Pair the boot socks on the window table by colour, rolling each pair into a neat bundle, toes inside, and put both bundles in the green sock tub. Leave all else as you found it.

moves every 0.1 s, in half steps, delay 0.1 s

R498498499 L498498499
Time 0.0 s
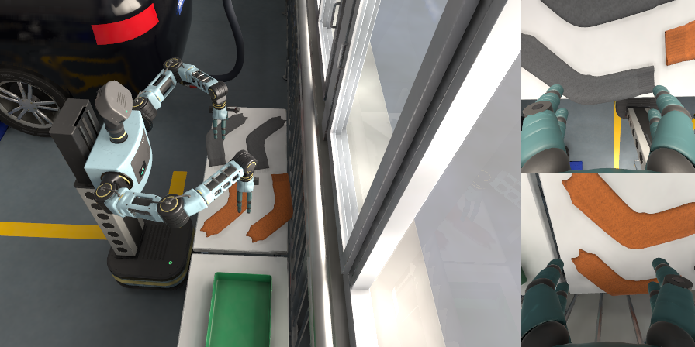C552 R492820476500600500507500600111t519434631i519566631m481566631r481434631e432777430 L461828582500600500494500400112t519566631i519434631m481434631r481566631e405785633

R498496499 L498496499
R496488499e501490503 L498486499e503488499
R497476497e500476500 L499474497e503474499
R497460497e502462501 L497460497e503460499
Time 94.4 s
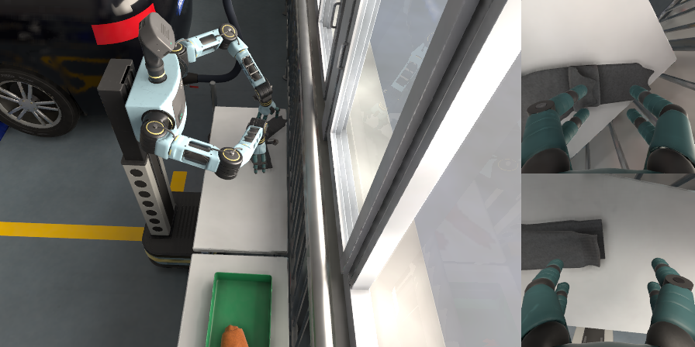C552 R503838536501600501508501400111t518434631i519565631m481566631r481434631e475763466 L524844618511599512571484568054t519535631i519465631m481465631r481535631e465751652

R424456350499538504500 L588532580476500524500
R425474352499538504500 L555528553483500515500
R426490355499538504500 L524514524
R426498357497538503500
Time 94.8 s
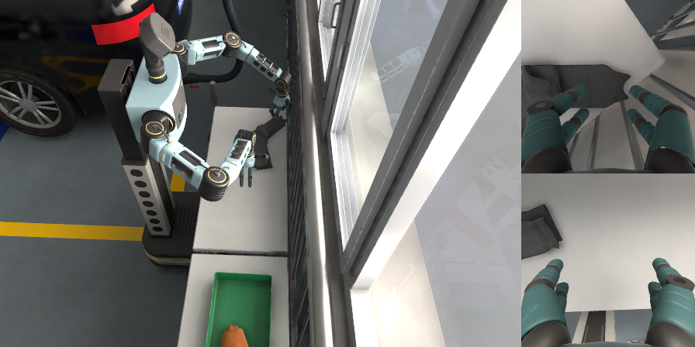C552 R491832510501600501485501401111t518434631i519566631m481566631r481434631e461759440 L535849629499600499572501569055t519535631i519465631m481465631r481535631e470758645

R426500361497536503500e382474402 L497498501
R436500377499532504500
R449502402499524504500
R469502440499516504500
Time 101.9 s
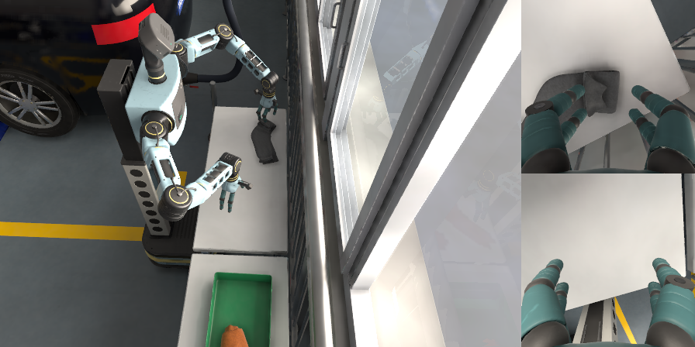C552 R478832484500600500462500407111t518434631i519566631m481566631r481434631e437754423 L518849625493600493562510577060t518538631i519462631m481462631r481538631e462756655

hold
hold
hold
L504512495t500495500i500505500m500505500r500495500
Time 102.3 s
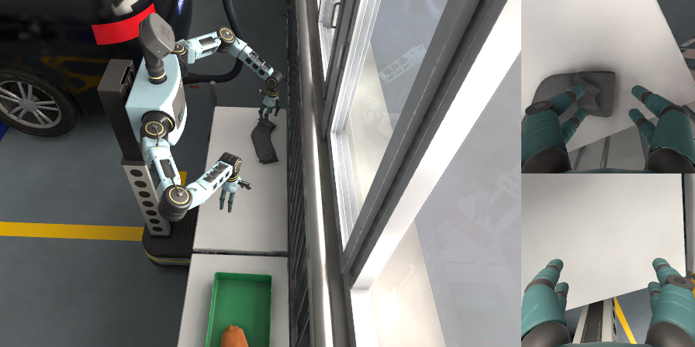C552 R478832484500600500462500407111t518434631i519566631m481566631r481434631e437754423 L519850626491599490562514577060t518538631i519462631m481462631r481538631e462757654

L509524492500502500500
L509534490t500495500i500505500m500505500r500495500
L506536494t500495500i500505500m500505500r500495500
L501532496500502500500t500495500i500505500m500505500r500495500
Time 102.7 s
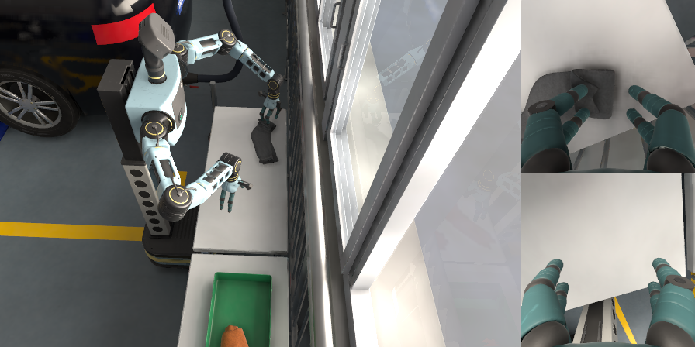C552 R478832484500600500462500407111t518434631i519566631m481566631r481434631e437754423 L521854625491599490563514576050t518533631i519467631m481466631r481534631e464760651

L499526497t500495500i500505500m500505500r500495500
L496516499t500495500i500505500m500505500r500495500
L496510499501500498500t500495500i500505500m500505500r500495500
L496508499t500495500i500505500m500505500r500495500
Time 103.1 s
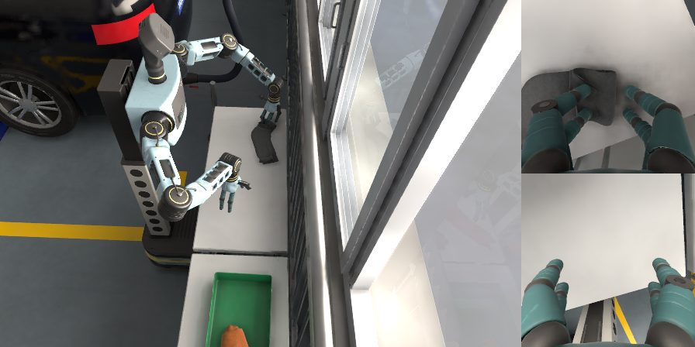C552 R478832484500600500462500407111t518434631i519566631m481566631r481434631e437754423 L521858625490599489563514576042t518528631i519470631m481470631r481529631e465762650

L496508499t500495500i500505500m500505500r500495500
L496508499t500495500i500505500m500505500r500495500
L496508499t500495500i500505500m500505500r500495500
L496508499t500495500i500499500m500505500r500495500
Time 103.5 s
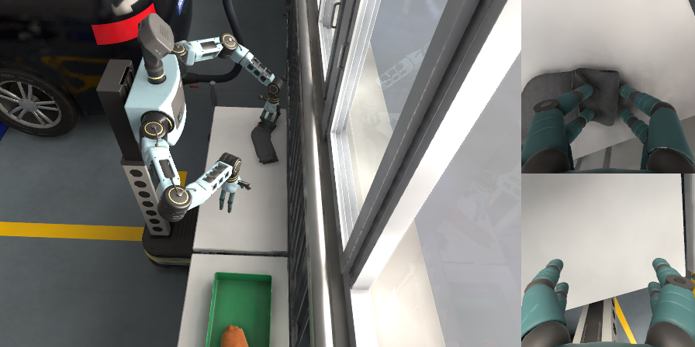C552 R478832484500600500462500407111t518434631i519566631m481566631r481434631e438754423 L520858624490599489564515576033t518521631i519473631m481473631r481523631e465762650

L496508499t500495500i500499500m500505500r500495500
L496510499t500495500m500505500r500495500
Lt500495500m500505500r500495500
L496508499t500495500m500505500r500495500
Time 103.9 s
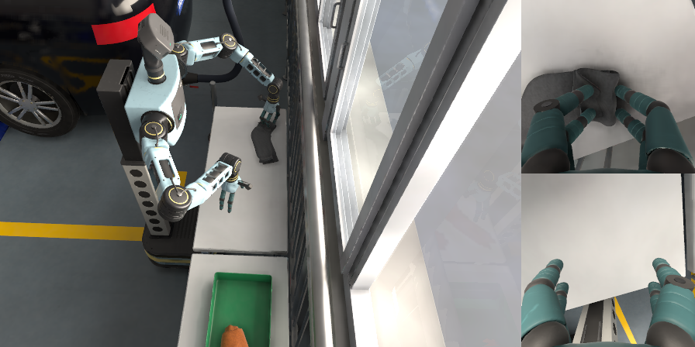C552 R478832484500600500462500407111t518434631i519566631m481566631r481434631e438754423 L520858623491599489564515576024t518514631i519474630m481475631r481517631e465762650

Lt500495500m500501500r500495500
Lt500495500r500494500
Lt500495500r500494500
Lt500495500r500494500
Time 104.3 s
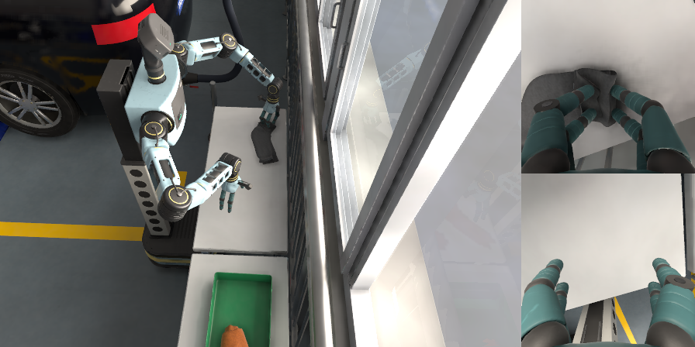C552 R478832484500600500462500407111t518434631i519566631m481566631r481434631e438754423 L520858623491599489564515576018t518509631i519474630m481475631r481511631e465762650

Lt500494500m500500501r500494500
Lt500494500r500494500
Lr500493499
L495496496511496491500t500497498i500502500m500504499r500495498
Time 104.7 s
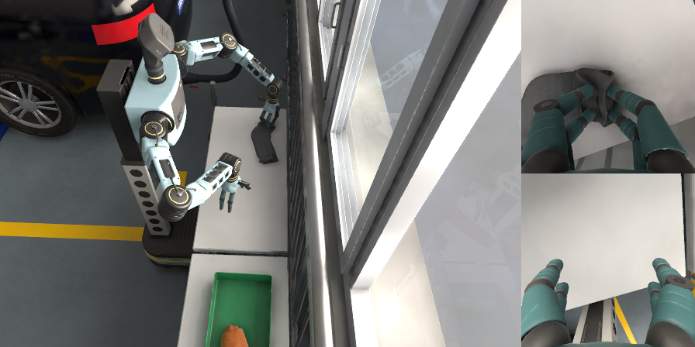C552 R478832484500600500462500407111t518434631i519566631m481566631r481434631e438754423 L520858623491599489564515576013t518503632i519474630m481474631r481506632e465762650

L491480489523492482500t500491495i500512498m500514496r500487493e496466513
L485468481531486476500t500486492i500521494m500523492r500480488e495456515
L483460474536482474500t500486492i500523492m500525491r500479487e505458504
L481462467538476474500i500521492m500521492
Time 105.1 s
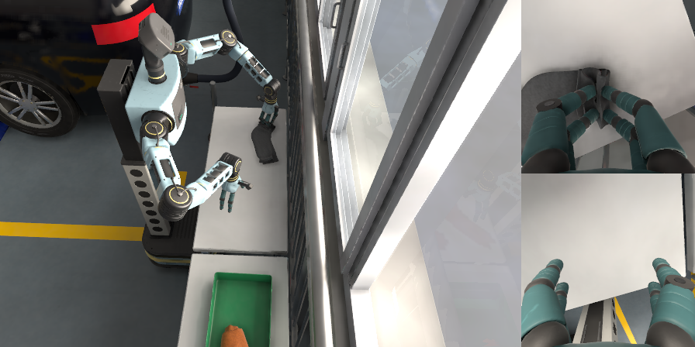C552 R478832484499600500462500407111t518434631i519566631m481566631r481434631e437754423 L519854621501600502560498580002t518497629i519478630m481481630r481499629e464755652

L480466458537470476500
L479478454534464479500
L479488454531462482500
L479502454528460486500
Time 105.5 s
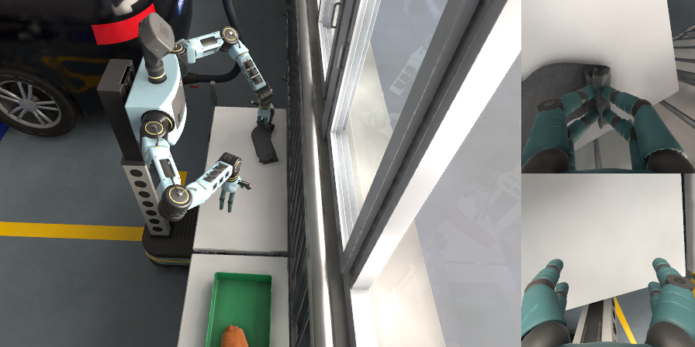C552 R478832484500600500462500407111t518434631i519566631m481566631r481434631e438754423 L516849615511596525542472586002t518497629i519479630m481481630r481499629e469753647

L478512455526462489500
L480516458523466493500m500521492
L483516467519472493500
L488510477512482495500
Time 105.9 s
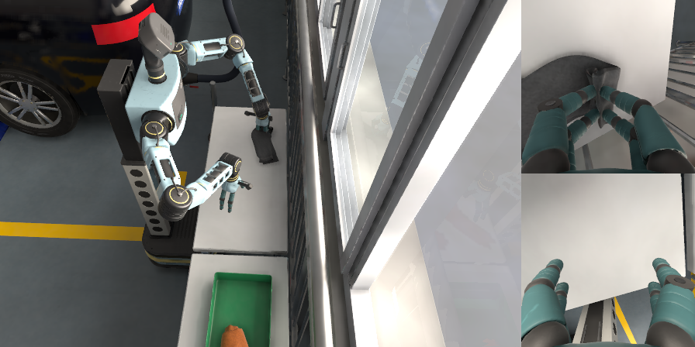C552 R478832484500600500462500407111t518434631i519566631m481566631r481434631e438754423 L513851607509590543520456588002t518497629i519479630m481481630r481499629e476758636

Li500521492
L496502499
hold
hold
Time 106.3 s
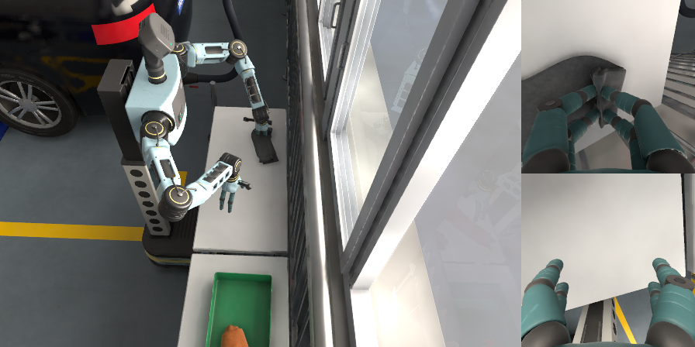C552 R478832484500600500462500407111t518434631i519566631m481566631r481434631e437754423 L512852605508588547515453587002t518497629i519479630m481482630r481499629e477759633

hold
hold
hold
L499500502
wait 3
L497494495497500501500t501492495i500518493m500518493r500484490
L495486488493500502500t501510501i500506498m500505498r500503498
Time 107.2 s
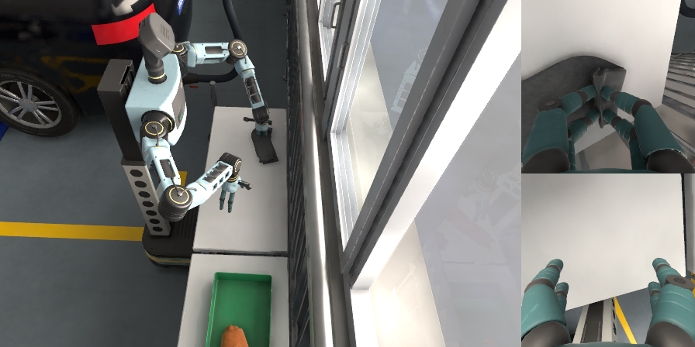C552 R478832484500600500462500407111t518434631i519566631m481566631r481434631e437754423 L512852605508588547515453587002t518497629i519479630m481482630r481499629e477759634

L497466491482500503500t501527503i500490501m500488501r500528502
L498450499471500505500t500536502i500482501m500480501r500534502
L505450518461508511500t500529501i500481502m500479501r500535501e461462576
L507466536455518517500t500518500m500488501r500520500e452470579
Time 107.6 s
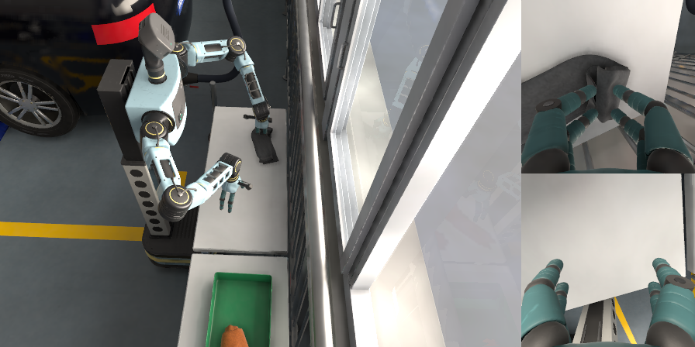C552 R478832484500600500462500407111t518434631i519566631m481566631r481434631e437754423 L512847604507592538516461591031t519520632i519473630m481474631r481518631e475756638

L514486548452528520500i500495500m500495500
L516502555450534520500t500503500m500499500r500503500
L516522555448534517500
L514534548452530512500
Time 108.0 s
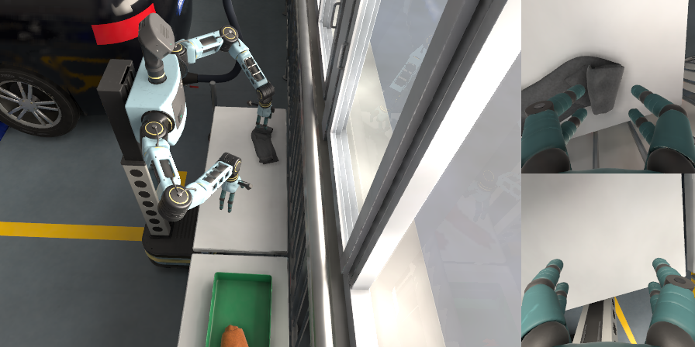C552 R478832484500600500462500407111t518434631i519566631m481566631r481434631e437754423 L514844611498600506535495594060t519538631i519462631m481462631r481538631e463753654

L511528533468520507500
hold
L501504504
hold
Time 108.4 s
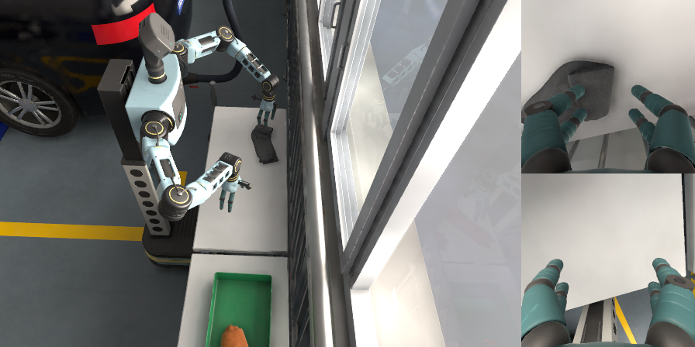C552 R478832484500600500462500407111t518434631i519566631m481566631r481434631e437754423 L516849616493599488545514588060t519538631i519462631m481462631r481538631e461756655

hold
L497514497500504500500t500495500i500505500m500505500r500495500
L497528495500510500500
L497538495500512500500t500495500i500505500m500505500r500495500
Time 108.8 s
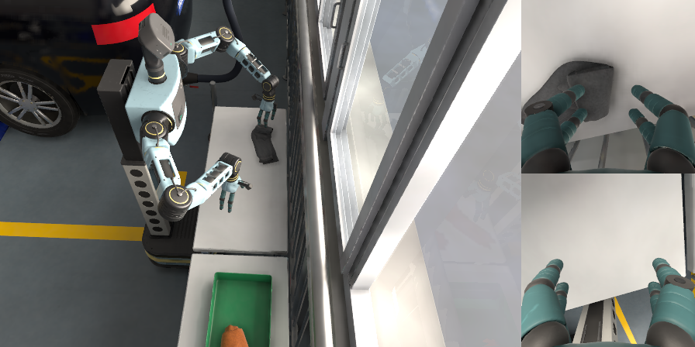C552 R478832484500600500462500407111t518434631i519566631m481566631r481434631e437754423 L515850616493599488546514588056t519535631i519464631m481464631r481536631e462757654

L497540495500510500500t500495500i500505500m500505500r500495500
L499536497t500495500i500505500m500505500r500495500
L499530497t500495500i500505500m500505500r500495500
L498518499t500494500i500505500m500505500r500495500
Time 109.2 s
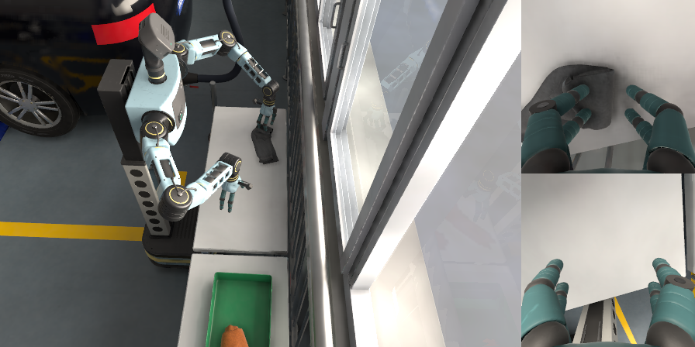C552 R478832484500600500462500407111t518434631i519566631m481566631r481434631e437754423 L516857615492599488551514585045t519529631i519469631m481469631r481531631e463761652

L496508499t500494500i500505500m500505500r500495500
L496506499t500494500m500505500r500495500
L496506499t500494500i500505500m500505500r500494500
L496506499t500494500m500505500r500494500
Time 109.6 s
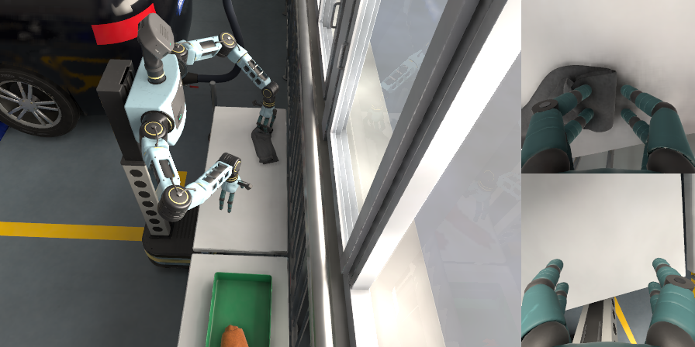C552 R478832484500600500462500407111t518434631i519566631m481566631r481434631e437754423 L515858615492599488551514585035t519522631i519471631m481472631r481525631e463761652

L496506499t500494500i500505500m500505500r500494500
L496508499t500494500i500499500m500501500r500494500
L496508499t500494500m500499500r500494500
L496508499t500494500r500494500
